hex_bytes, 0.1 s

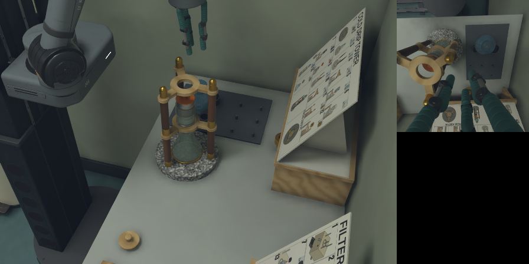R -10 732 1045, 11 99 -1, -41 6 91, 32. Camera 1852, 0 72 70, 100 0 0

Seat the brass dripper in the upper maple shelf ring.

7B37F082682D7E272BBFD
